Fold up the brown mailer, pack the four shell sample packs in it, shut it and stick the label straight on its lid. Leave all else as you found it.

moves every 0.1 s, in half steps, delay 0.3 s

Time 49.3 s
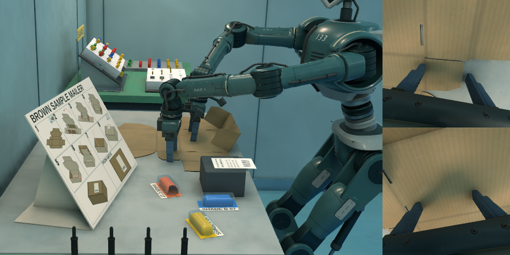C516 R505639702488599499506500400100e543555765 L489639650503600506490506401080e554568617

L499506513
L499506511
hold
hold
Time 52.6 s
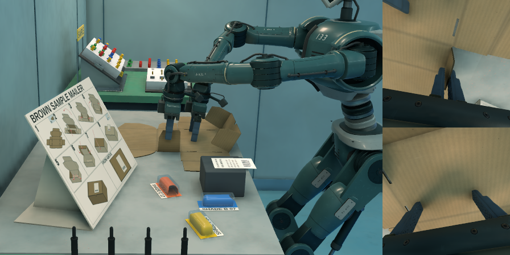C516 R506639702486599499505500400100e543555765 L484628660491599505507505400008e553562620

L498502499500500500492
L498502501500500500500
L498502501
hold
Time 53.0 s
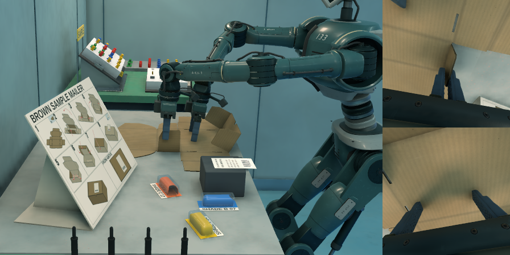C516 R506639702486599499505500400100e543555765 L483628660493600500507500400008e551562625

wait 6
L499504498
hold
hold
L515492500501498502507
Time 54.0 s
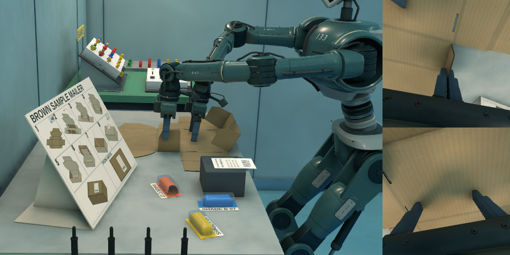C516 R506639702486599499505500400100e543555765 L483628660493600500506500400002e551562625

L531484500499498502500
L542480503499500502500
L545482505
L547488506502502499500
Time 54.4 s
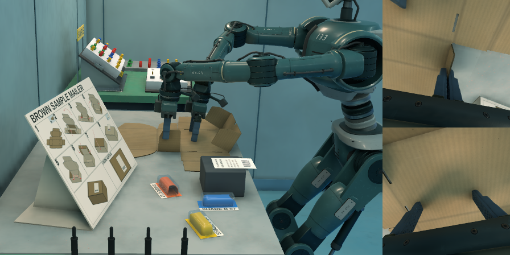C516 R506639702486599499505500400100e543555765 L483627660492600500507501400002e552562623

L550494507502502499507e514486465
L550502507500502500500
L550510507500502500500
L550518507502502499500
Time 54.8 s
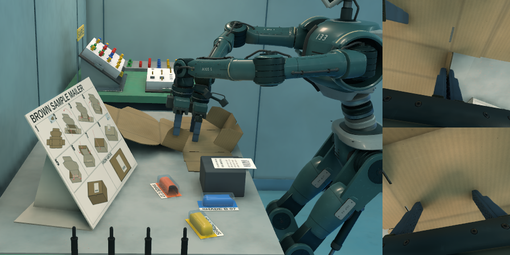C516 R506639702487599499507500400100e543555765 L492624660488599499508500400002e555559613

L548526508501502498500
L543532507501502498500
L539536506501502498500
L526530505
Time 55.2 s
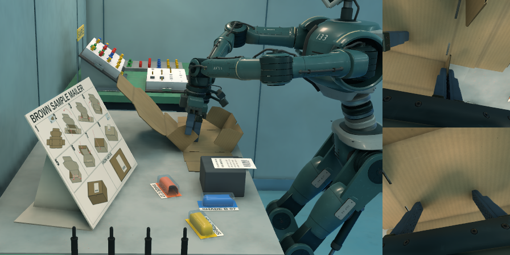C516 R506639702487599499507500400100e543555765 L501623661484599499508500400003e559557606

hold
hold
hold
L511524503501502498506
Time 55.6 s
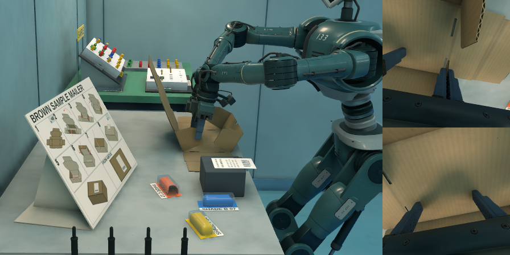C516 R506639702487599499507500400100e543555765 L509628662483599498507500400003e560559603

L519536501
L519544501
L513544503501500498500e499512502
L507546502
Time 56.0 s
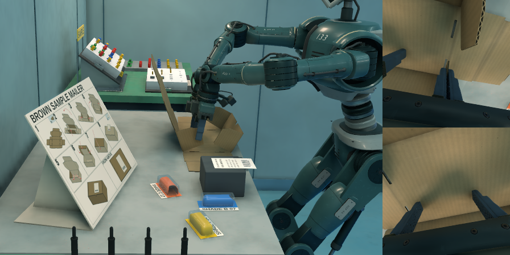C516 R506639702487599499507500400100e543555765 L510628662483598499507500400003e561559602

L500546500501498498500
L494546500
L494548500501498498500
L494540500
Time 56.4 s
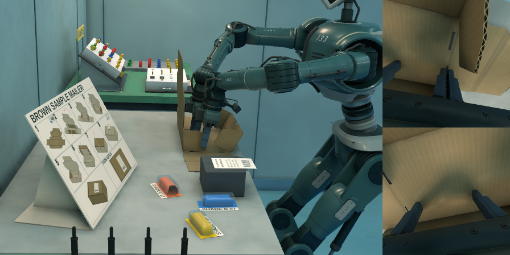C516 R506639702486599499507500400100e543556765 L513635662482598498507500400002e561562602

L496530499
hold
hold
R508506508496500493487 L496532499502500485500
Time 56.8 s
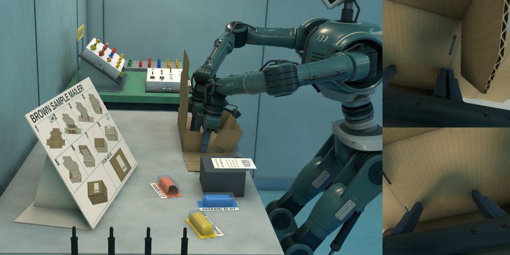C516 R506639702486599499506500400100e543556765 L513638662482598498509500400003e561564603

R512486515494500491473e504486532 L498532499503500474500
R508472521488500493500e509476547 L499532498504498468500
R504466524484500496470e511480555 L501530498503498466500
R503476534482500494500 L504530499503500466500
R499484544478500496474 L504530499504500468500
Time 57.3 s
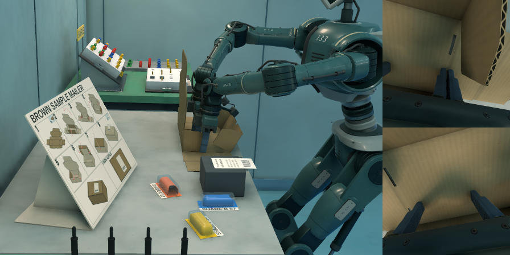C516 R508638704489599497506497400089e544555768 L513639662490599499508500400003e560564604

R498494548477500498500 L504530499502500477500
R497496551475500498479 L503530497501500487500
R496498553475500498500
R496498553475500498483
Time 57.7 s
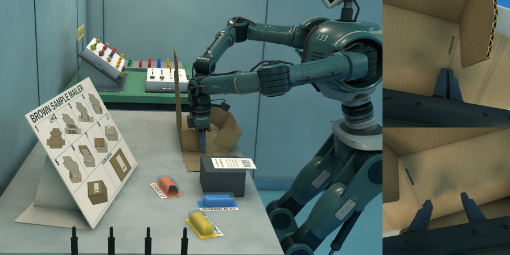C516 R509631711492598483507484402053e547553783 L513639662510599501509500400002e557566609

R493498558477500500500
R488500565481502499485
R478504574485502500500e540510549
R468508583490502503490
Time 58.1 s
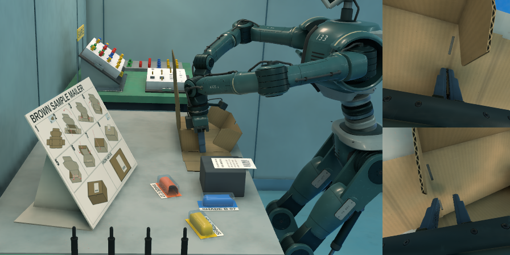C516 R509630723492593465507465406023e555557800 L513639662514599501509500400003e557566610

R457510578492502502500
R447512564492500502500
R433514536490500501500
R426514509487500499500
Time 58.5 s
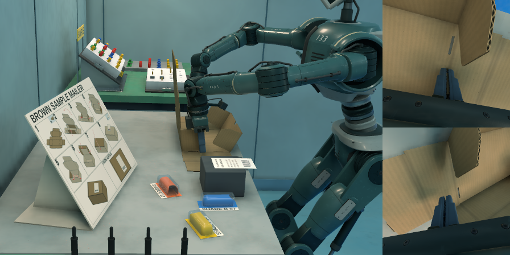C516 R505630739490588454506455411000e564560811 L513639662514599501509500400003e557566610

R430510486481500497500
R443506472472502497500
R472506458467502501500e491534475
R500504452468504502500
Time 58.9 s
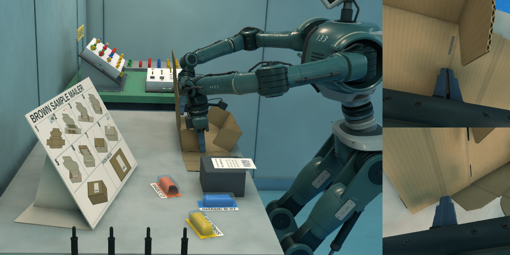C516 R492632748490584447506447415000e562566809 L513639662514599501509500400003e557566610

R519502462475508507500
R533502475486512510500
R546500479499516513500
R555502481510516516500
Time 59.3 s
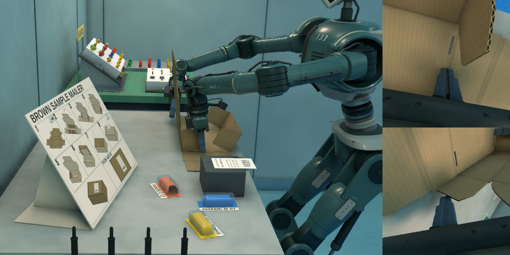C516 R486633740489570429505430429000e560574803 L513639662514599501509500400003e557566611

R557502474521514515500
R553502467528510511500e499432513
R543498460531504508500e477424490
R535498453532500504500
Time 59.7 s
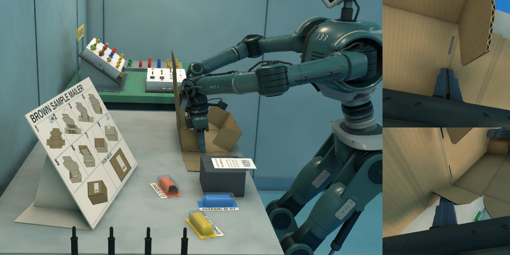C516 R495632738474566430505428430000e569572814 L513639662514599501509500400003e557566611

R521500449532500502500
R506502447530502502500
R495504443532502502500
R484504446531500500500
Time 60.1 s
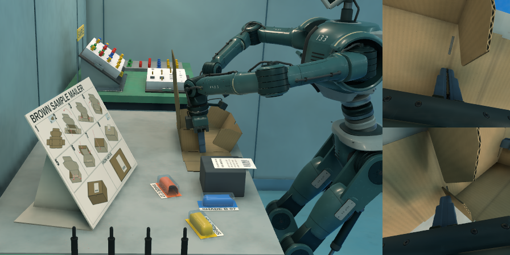C516 R505631729466578447506446416000e565558812 L513639662514599501509500400003e557566610

R473504453527500501500
R469506461519500501500
R479504477510500499500
R492504492
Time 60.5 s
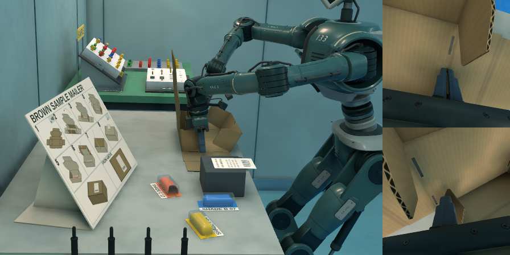C516 R505631717465587467506467406000e554554797 L513639662514599501509500400002e557566610

hold
hold
hold
hold
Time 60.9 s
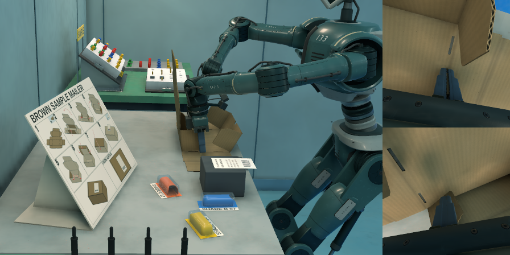C516 R501632712464590476506476403000e549553788 L513639662514599501509500400002e557566610

R494506500
hold
R496504499500500500500
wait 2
R508474500509498495510e497472488 L503530497501500496490
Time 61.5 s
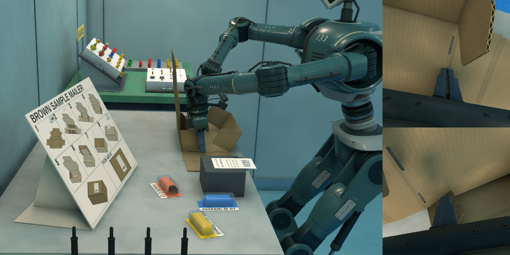C516 R500632712464590475506476403000e549553788 L513639662514599501509500400002e557566611

R519446501516498491507e498450484
R526434505517498493500 L503522497
R532438518513498494500 L503514497
R535442538504500501500 L503512497507500496500
R541448553496500507500 L503510497514500498500
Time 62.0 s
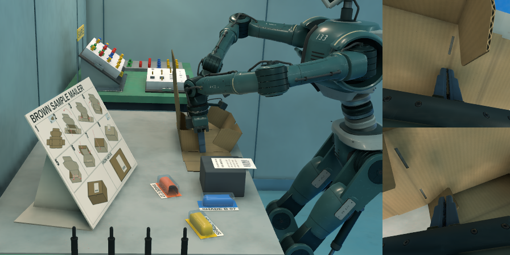C516 R503626712467592480507481402004e549548787 L513639662514599501509500400002e557566611

R546460564490500511500 L502512499516498498500
R546472571487500512500e572494601 L502512499516498498500
R545492577483498513500 L502512499516500498500
R545506577482498511500 L502512499514500498500
